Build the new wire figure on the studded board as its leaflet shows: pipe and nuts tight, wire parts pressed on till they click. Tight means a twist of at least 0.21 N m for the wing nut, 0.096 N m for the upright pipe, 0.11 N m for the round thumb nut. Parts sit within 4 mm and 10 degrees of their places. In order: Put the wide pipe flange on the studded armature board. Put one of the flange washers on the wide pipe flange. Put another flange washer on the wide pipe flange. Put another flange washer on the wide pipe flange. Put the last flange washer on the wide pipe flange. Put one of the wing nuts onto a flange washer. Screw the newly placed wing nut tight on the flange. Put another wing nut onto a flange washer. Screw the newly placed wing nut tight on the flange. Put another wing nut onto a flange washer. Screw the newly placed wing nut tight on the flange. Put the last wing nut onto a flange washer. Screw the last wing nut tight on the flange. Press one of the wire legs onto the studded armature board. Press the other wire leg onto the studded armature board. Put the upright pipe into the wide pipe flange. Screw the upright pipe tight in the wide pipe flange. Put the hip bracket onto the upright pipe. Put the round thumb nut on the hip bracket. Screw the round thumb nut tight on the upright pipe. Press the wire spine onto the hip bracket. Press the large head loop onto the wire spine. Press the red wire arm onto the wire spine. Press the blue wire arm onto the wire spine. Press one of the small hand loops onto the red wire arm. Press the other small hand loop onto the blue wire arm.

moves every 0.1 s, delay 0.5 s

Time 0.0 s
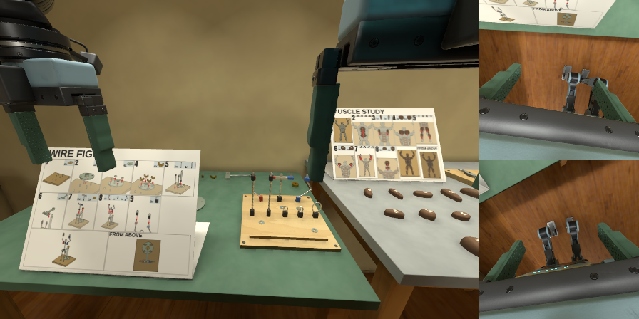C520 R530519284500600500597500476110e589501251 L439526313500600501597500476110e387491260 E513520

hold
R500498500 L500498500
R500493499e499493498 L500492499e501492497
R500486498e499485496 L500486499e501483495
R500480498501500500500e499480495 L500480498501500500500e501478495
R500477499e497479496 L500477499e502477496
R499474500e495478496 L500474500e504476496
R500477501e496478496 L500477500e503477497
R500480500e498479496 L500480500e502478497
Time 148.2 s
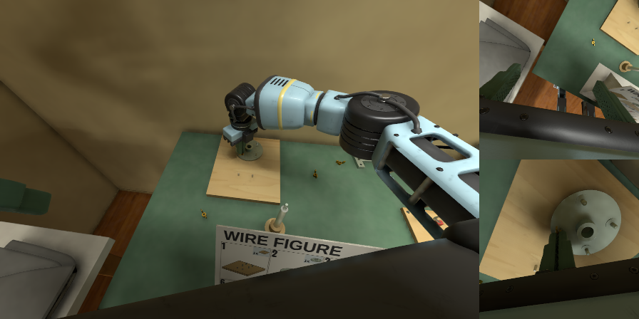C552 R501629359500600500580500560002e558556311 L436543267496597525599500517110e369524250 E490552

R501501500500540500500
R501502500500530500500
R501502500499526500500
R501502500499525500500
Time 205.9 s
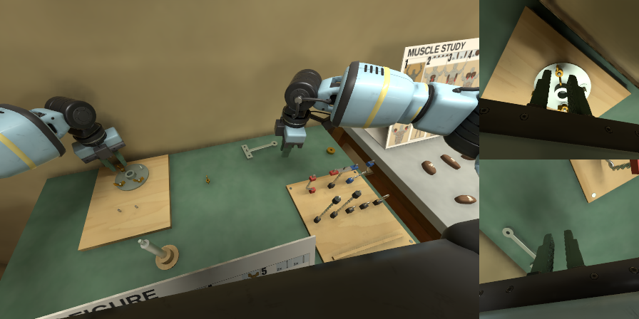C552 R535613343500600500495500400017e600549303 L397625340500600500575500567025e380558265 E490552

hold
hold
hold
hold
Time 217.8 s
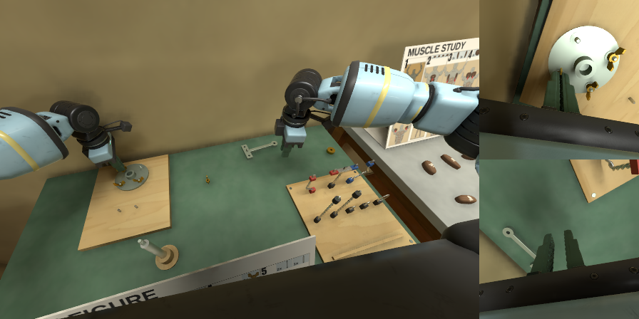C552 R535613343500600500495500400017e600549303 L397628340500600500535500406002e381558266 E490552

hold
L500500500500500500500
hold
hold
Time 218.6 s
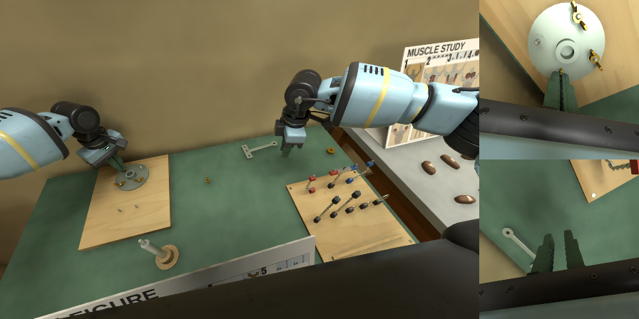C552 R535613343500600500496500400017e600549303 L398628340500600500454500411002e381558266 E490552

L500500500
L500500500500499500506
L500497500500486500500
L499491500500466500500
L499490500500453500500
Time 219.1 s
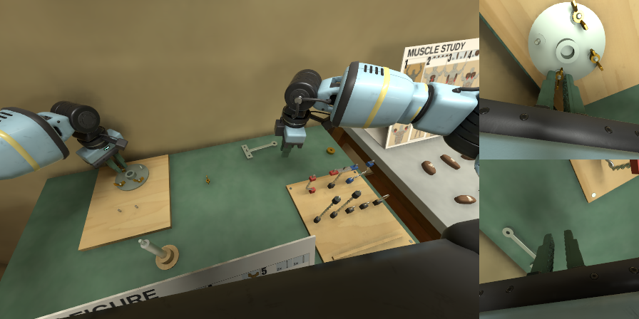C552 R535613343500600500495500400017e600549303 L398628340500600500454500411019e381558266 E490552

L500495500500449501500e499497499
L500500500500449501500e500498500
L500500500500449500500
L500500500500448500500
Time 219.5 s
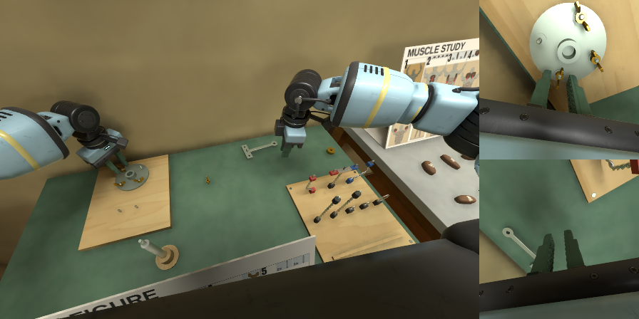C552 R535613343500600500495500400017e600549303 L398627340500600500462500407025e381558266 E490552

L499501500500448501500
L500500500500449501500e500499501
L501500500500449500500
L500499500500449500500
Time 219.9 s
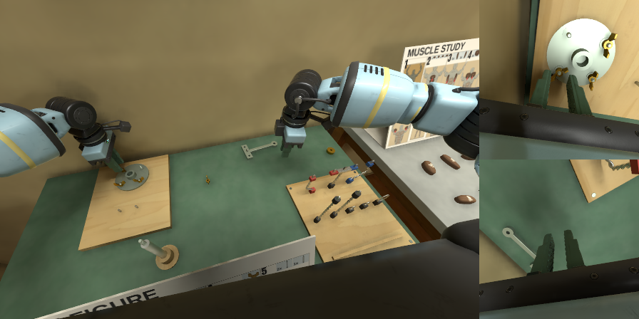C552 R535613343500600500495500400017e600549303 L397625340500600500535500406025e380557266 E490552

L499500500500449500500
L500500500500449500500e500500500
L500501500500449501500
L500501500500458501500
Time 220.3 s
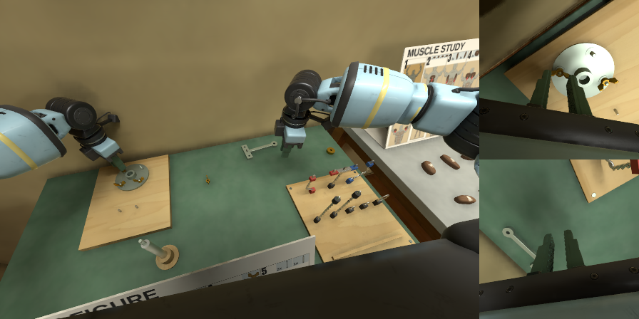C552 R535614343500600500496500400017e600549303 L397625340500600500591500459025e380558266 E490552

L500503500500473500500
L500505500500486500500
L500507500500495500475
L500506500
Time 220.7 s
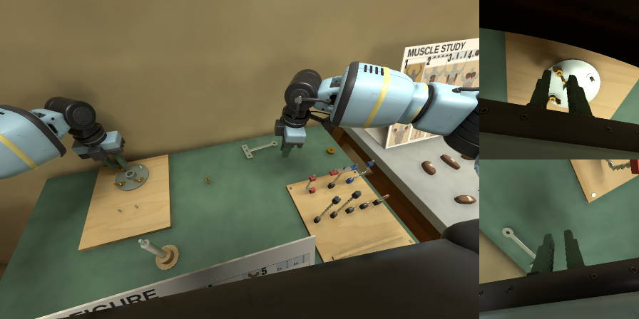C552 R535613343500600500495500400017e600549303 L397625340500600500594500535025e380559265 E490552

hold
L501501500
hold
L500501500500514500500
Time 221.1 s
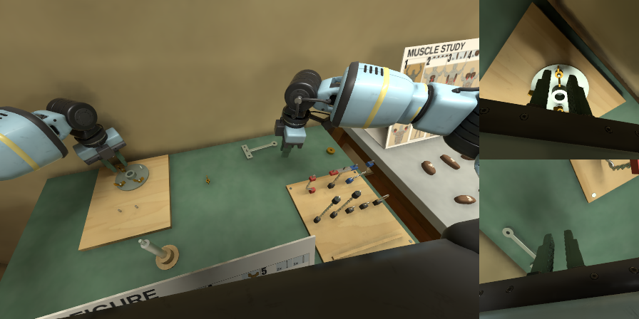C552 R535614343500600500495500400017e600549303 L397626340500600500569500572025e381560265 E490552

L500501500500536499500e500497501
L500502500500549499500
L500502500500553500500
L500502500500554500500
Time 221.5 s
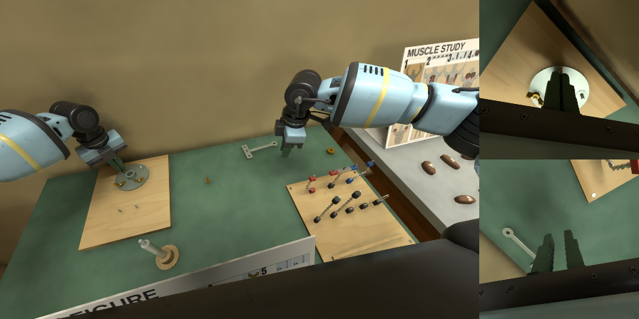C552 R535614343500600500495500400017e600549303 L397628340500600500568500573002e381561266 E490552

L500502499500554500500e499496501
L500502499500554500500
L499502500500554500500
L499502500500553500500
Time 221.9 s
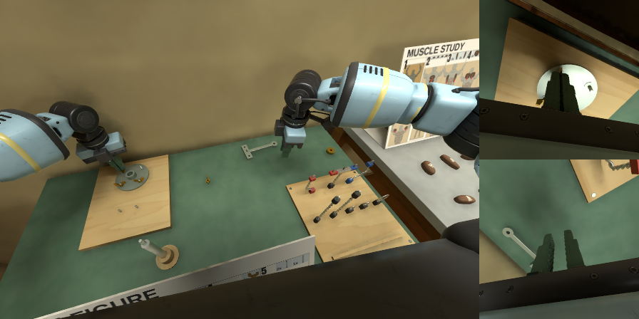C552 R535614344500600500495500400017e600549303 L397628340500600500594500535002e381560266 E490552

L499502500500553500500
L499502500500553500500e500497501
L499502500500553499500
L498502500500554499500
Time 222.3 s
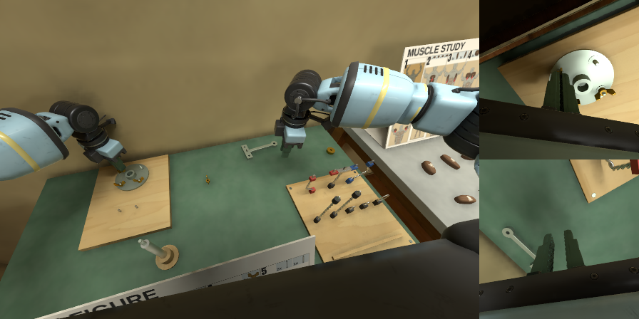C552 R535614343500600500496500400017e600549303 L397628340500600500590500456002e381559266 E490552

L498502500500554499500
L498502501500539500500e500497500
L498502501500517500500
L498501501500504500500
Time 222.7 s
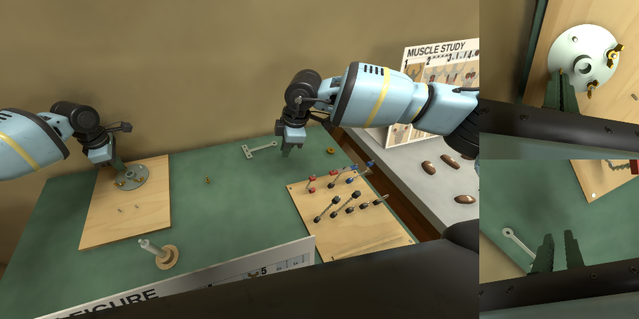C552 R535613343500600500495500400017e600549303 L398628340500600500529500404002e381559266 E490552

hold
L500500500500500500500
hold
hold
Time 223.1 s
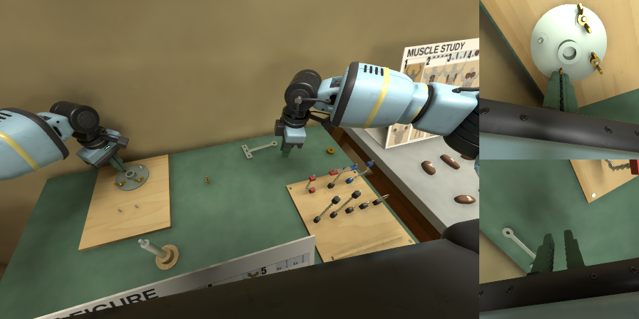C552 R535613343500600500495500400017e600549303 L398628340500600500458500409002e381558266 E490552

hold
hold
L500500500500500500517
hold
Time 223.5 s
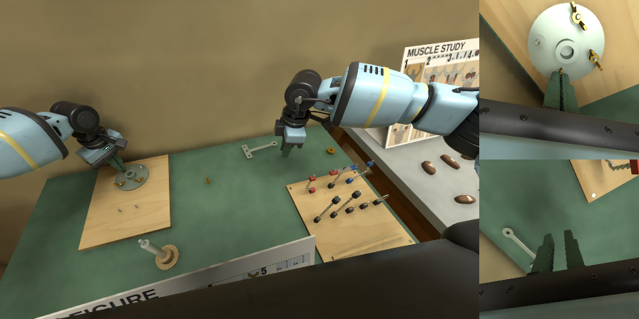C552 R535613343500600500495500400017e600549303 L398628340500600500454500411002e381558266 E490552

hold
hold
L499498501500489500506
L499493501500469500500
L499491501500455501500
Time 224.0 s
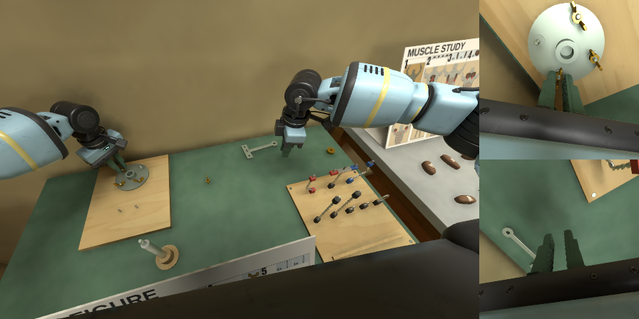C552 R535613343500600500495500400017e600549303 L398628340500600500454500411018e381558266 E490552

L499495500500450501500e499497500
L500499500500449500500e499498499
L500500500500448500500
L500500500500448501500
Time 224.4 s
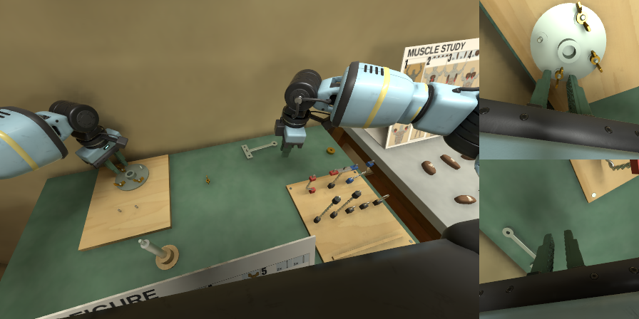C552 R535613343500600500495500400017e600549303 L397627340500600500466500406025e381558266 E490552

L500500500500449501500
L500500500500449500500e500499500
L500500500500449500500
L500500500500449501500
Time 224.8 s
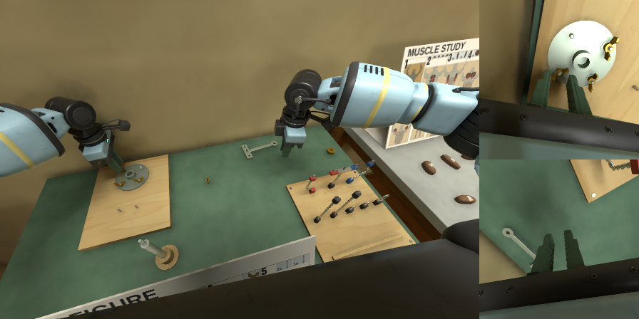C552 R535613343500600500495500400017e600549303 L397625340500600500540500408025e380557266 E490552

L500501500500449500500
L500500500500449500500e500500500
L500500499500449500500
L501501500500456500500
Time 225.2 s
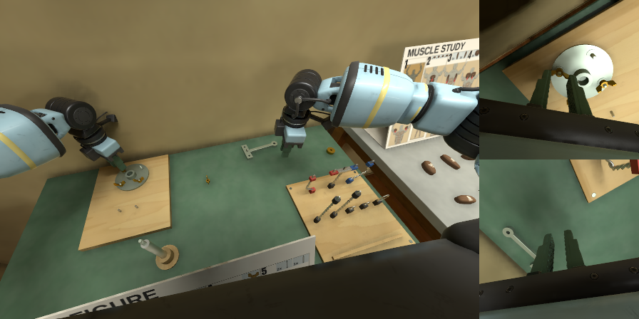C552 R535613343500600500495500400017e600549303 L397625340500600500593500464025e380558266 E490552

L500502500500470500500
L500504500500483500500
L500506500500493500500
L500507500500499500475
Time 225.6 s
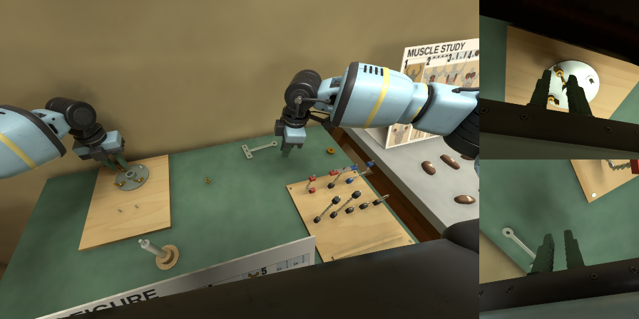C552 R535614343500600500495500400017e600549303 L397625340500600500591500541025e380559266 E490552

hold
hold
hold
hold
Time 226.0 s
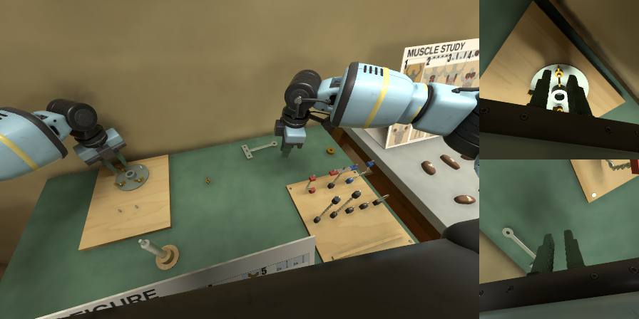C552 R535614343500600500495500400017e600549303 L397627340500600500568500573025e380560265 E490552

hold
L500500500500510500500
L500500500500531500500e500496502
L500501500500547500500
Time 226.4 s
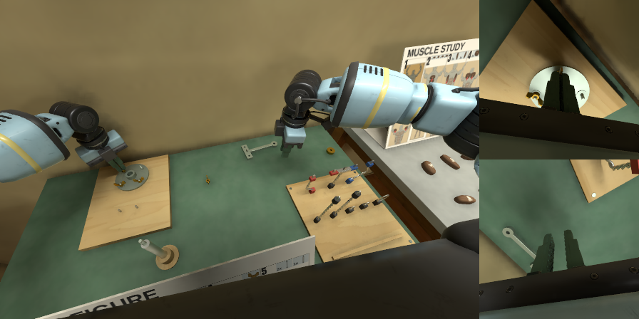C552 R535614343500600500495500400017e600549303 L397628340500600500568500573002e381561265 E490552

L500501500500553500500
L500501500500554500500
L500501500500554500500e500497501
L500501500500553499500
L499501500500553499500
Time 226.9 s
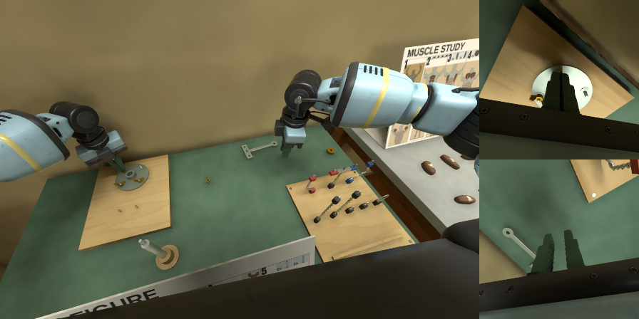C552 R535614343500600500496500400017e600549303 L397628340500600500583500556002e381560266 E490552

L499501500500554500500
L499501500500554500500e500497500
L499501500500553500500
L499501500500553499500
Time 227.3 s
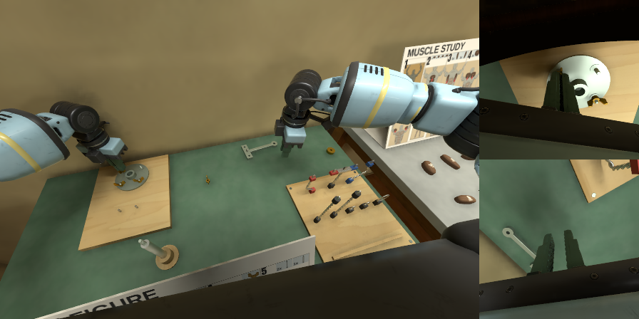C552 R535613343500600500495500400017e600549303 L397628340500600500598500479002e381559266 E490552

L499501500500553499500e499498499
L499501500501554499500
L499501501500543499500
L499501501500522499500
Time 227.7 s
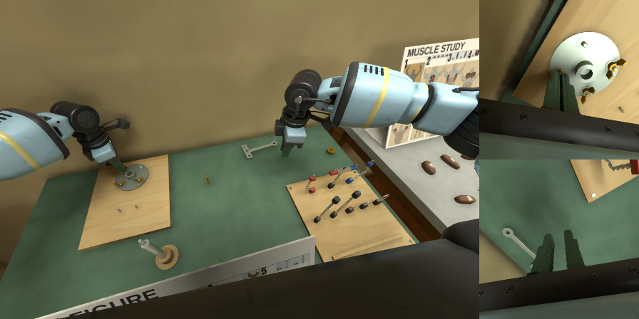C552 R535613343500600500495500400017e600549303 L397628340500600500551500414002e381559266 E490552

hold
hold
L500500500500500500500
hold
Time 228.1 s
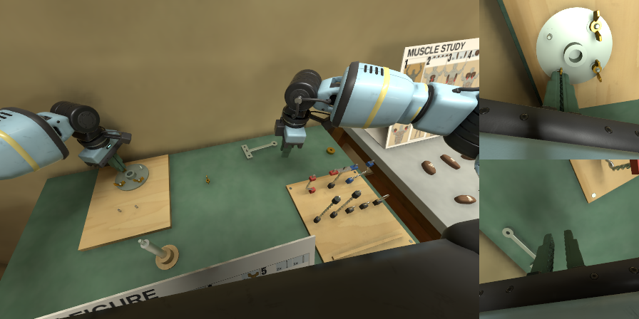C552 R535613343500600500495500400017e600549303 L397628340500600500472500404002e380558266 E490552

hold
hold
L500500501500500500517
hold
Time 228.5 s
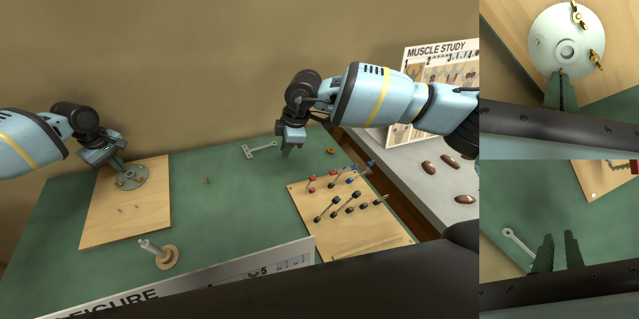C552 R535613343500600500495500400017e600549303 L397628340500600500454500411002e380558266 E490552

hold
L500500500
L500500499500499500506
L500496500500484500500
L499491500500463500500
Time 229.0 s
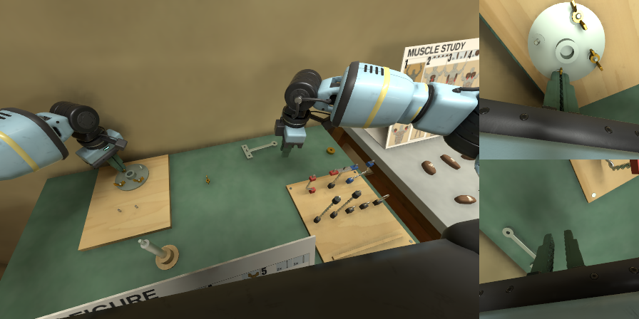C552 R535613343500600500495500400017e600549303 L397628340500600500454500411005e381558266 E490552

L499492500500452501500
L500496500500449501500e500499501
L500500500500449500500e500498501
L500500500500449500500
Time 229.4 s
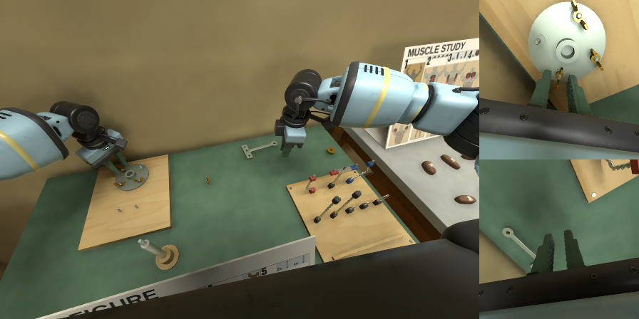C552 R535613343500600500495500400017e600549303 L397628340500600500454500411025e381558266 E490552

L500500500500448500500
L500500500500449501500
L500500500500449501500e500500500
L500500500500449500500
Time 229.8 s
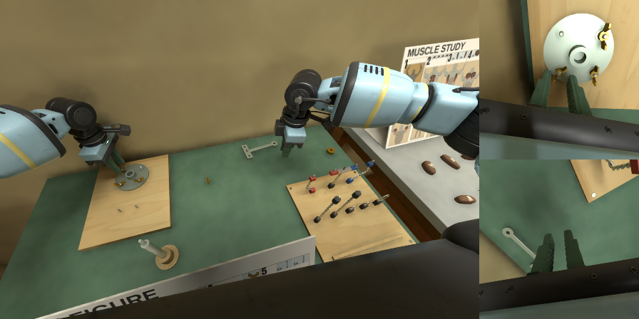C552 R535613343500600500495500400017e600549303 L397625340500600500518500402025e380558266 E490552

L500500500500449500500
L500500500500449500500
L500501500500449500500e500500500
L500500500500449500500
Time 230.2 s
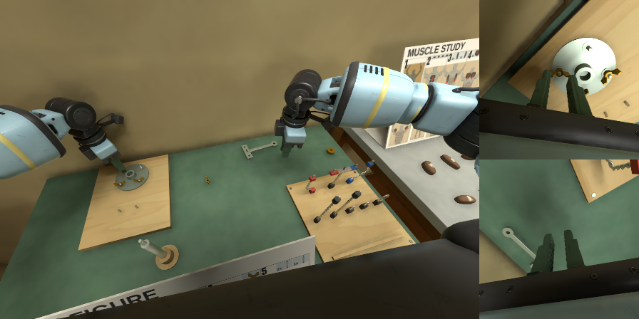C552 R535613343500600500495500400017e600549303 L397625340500600500582500443025e380559265 E490552

L500500500500460500500
L500503500500474500500
L500505500500486500500
L500507500500496500475
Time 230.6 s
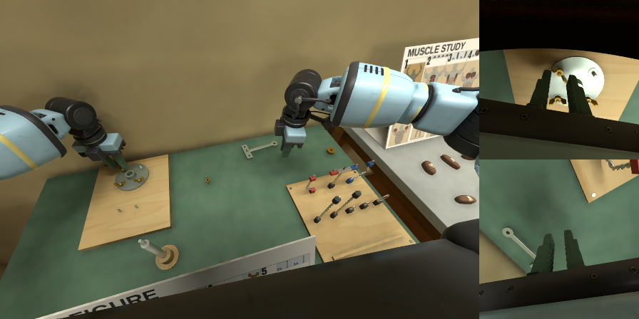C552 R535613343500600500495500400017e600549303 L397625340500600500598500518025e380560265 E490552

L500506500
hold
hold
hold
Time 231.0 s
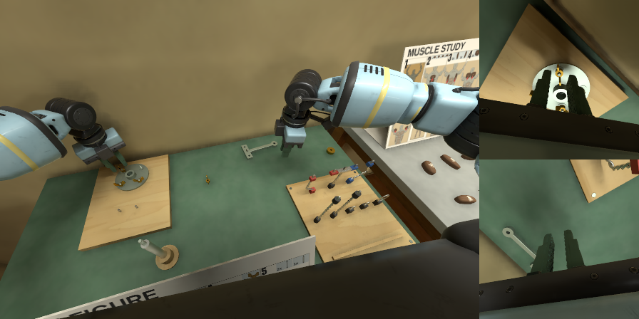C552 R535613343500600500495500400017e600549303 L397626340500600500571500570025e380560265 E490552

L500501500500513500500
L500501500500531500500e500497501
L500502500500541500500
L500502500500544500500
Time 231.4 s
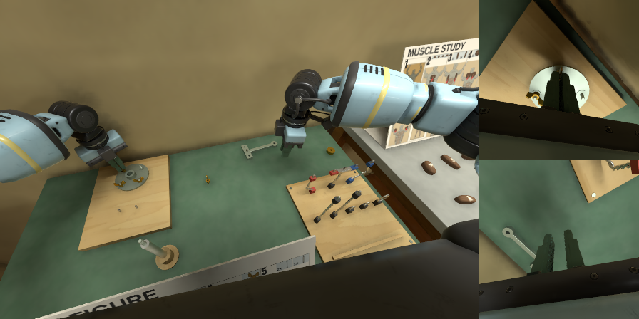C552 R535613343500600500495500400017e600549303 L397628340500600500568500573002e381561265 E490552

L500502500500545500500
L500502500500544500500e500497501
L500502500500538500500
L499502500500531500500
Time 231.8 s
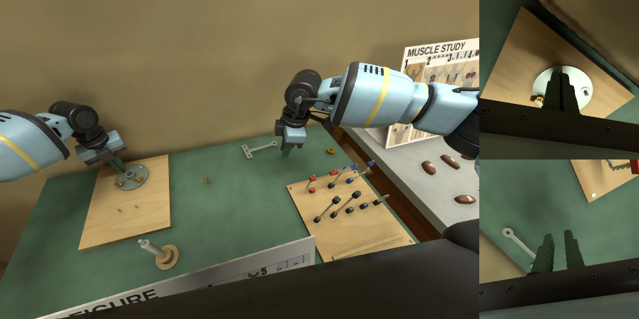C552 R535613343500600500495500400017e600549303 L397628340500600500583500556002e381561265 E490552

L499502500500527500500
L499502500500526500500
L499502500500525500500
L499502500500525500500
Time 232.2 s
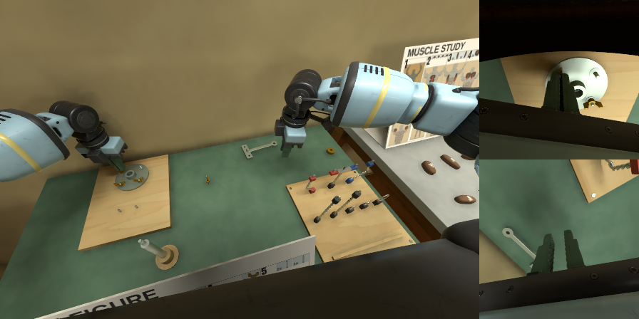C552 R535613343500600500495500400017e600549303 L397628340500600500600500492002e381560266 E490552

L499502500500526500500
L499502500500526500500e500497501
L499502500500525500500
L499502500500525500500
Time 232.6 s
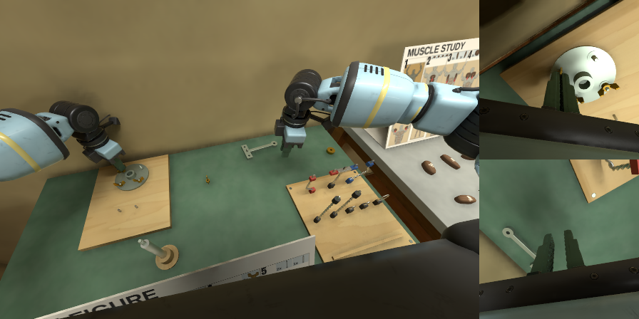C552 R535613343500600500495500400017e600549303 L397628340500600500586500450002e381560266 E490552

L499502500500521500500
L499502500500514500500
L499502500500510500500
L499502500500509500500
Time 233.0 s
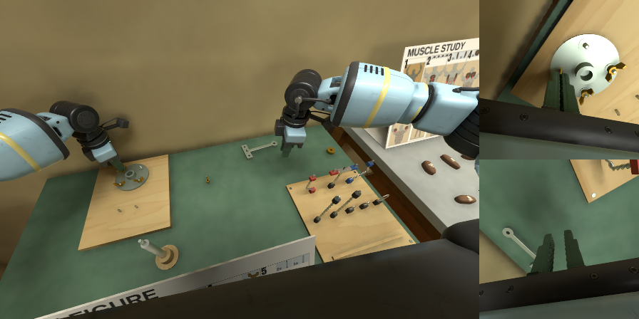C552 R535613343500600500495500400017e600549303 L397628340500600500561500421002e381559266 E490552

L500500500500497500500
hold
hold
hold
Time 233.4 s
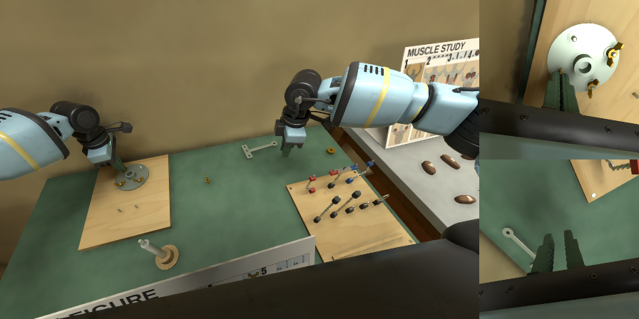C552 R535613343500600500495500400017e600549303 L397628340500600500535500406002e381559266 E490552

hold
Le500496501
Le500490502
Le500486503
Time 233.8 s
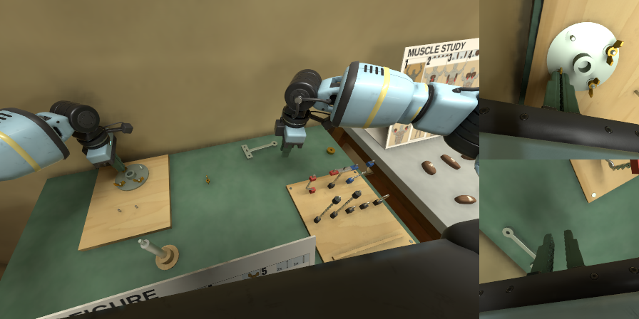C552 R535613343500600500495500400017e600549303 L398628340500600500534500406002e381559266 E490552

Le501485504
Le501485503
Le502484504
Le503484505
Le504485505
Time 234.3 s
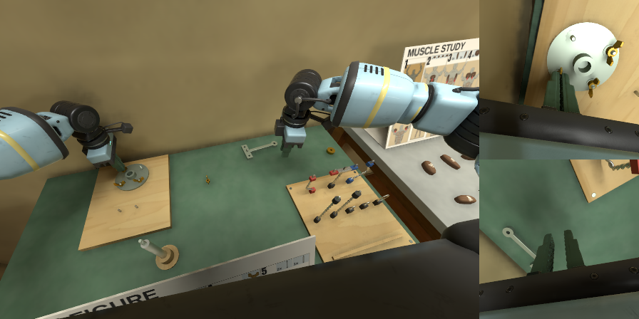C552 R535613343500600500495500400017e600549303 L398628340500600500534500406002e381557266 E490552

Le505484505
L499500500
hold
hold
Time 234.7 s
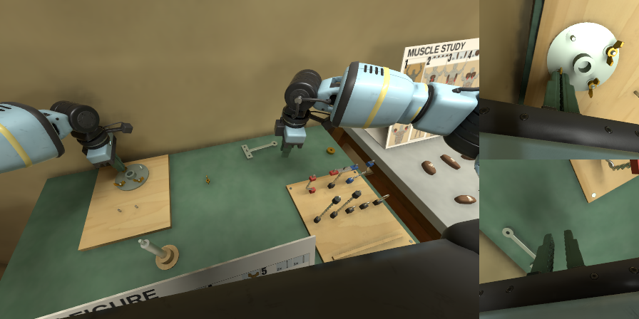C552 R535613343500600500496500400017e600549303 L398628340500600500534500406002e381550268 E490552

L499500500500499500515
hold
hold
hold
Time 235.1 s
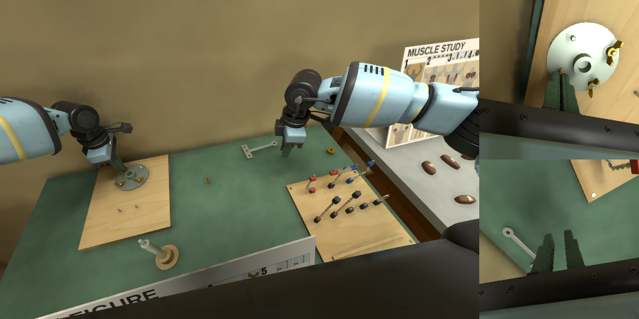C552 R535613343500600500495500400017e600549303 L398628340500600500534500406002e383545270 E490552

hold
L500496500
L502491500500501500500
L510485500500506500500
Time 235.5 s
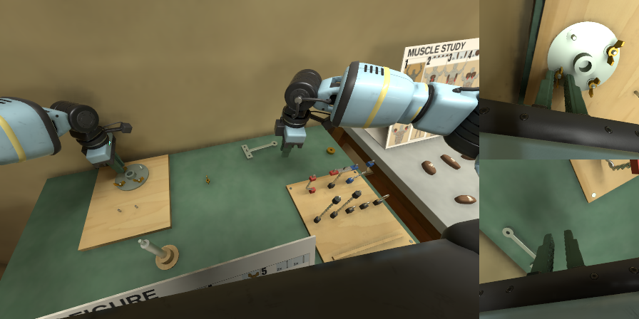C552 R535613343500600500495500400017e600549303 L397628340500600500535500406017e383545270 E490552

L520482499500512500503e502487501
L534483498500521500500e506485504
L546487496500529500500e510491509
L552493496499532500500e514496511
L553496496500533500500e518498515
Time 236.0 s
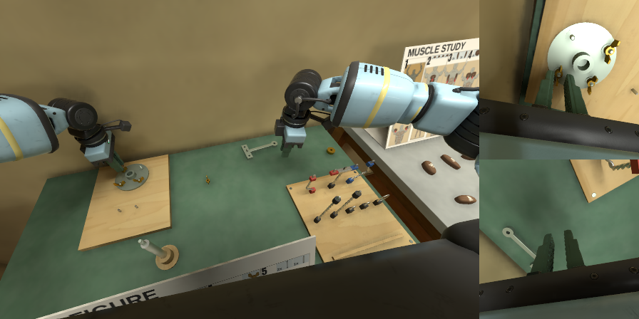C552 R535613343500600500495500400017e600549303 L398625340500600500533500406017e382544269 E490552

L553500497500533499500e520499515
L553502496500533499503e523499516
L553504496500533500500
L552506497500533500500
